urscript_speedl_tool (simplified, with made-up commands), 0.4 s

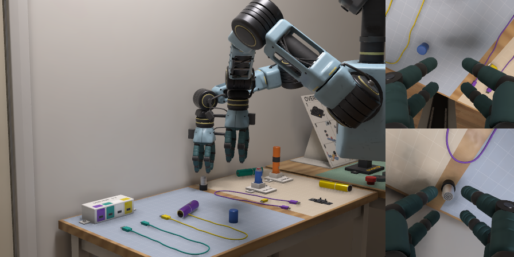R 41 458 1892, -1 100 0, -23 0 -97, 28, tips 19 -22 131, 19 22 131, -19 22 131, -19 -22 131. L 127 365 1645, 0 100 1, 22 -1 97, 29, tips 19 22 131, 19 -23 131, -19 -23 131, -19 23 131. Base. Camera 536, 0 17 99, 100 -1 0

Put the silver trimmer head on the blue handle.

right: speedl(in_tool([-0.001, -0.003, 0.093, 0.00, 0.00, 0.00]), a=5)
right: rq_move(234)
right: set_thumb([0.000, 0.021, -0.001])
right: set_index([0.000, -0.020, -0.001])
right: set_middle([0.000, -0.013, 0.000])
right: set_ring([0.000, 0.025, -0.002])
left: speedl(in_tool([0.000, 0.000, 0.000, 0.00, 0.00, 0.00]), a=5)
left: rq_move(187)
left: set_thumb([0.000, 0.000, 0.000])
left: set_index([0.000, 0.000, 0.000])
left: set_middle([0.000, 0.000, 0.000])
left: set_ring([0.000, 0.000, 0.000])
set_base([0.000, 0.000, 0.000])
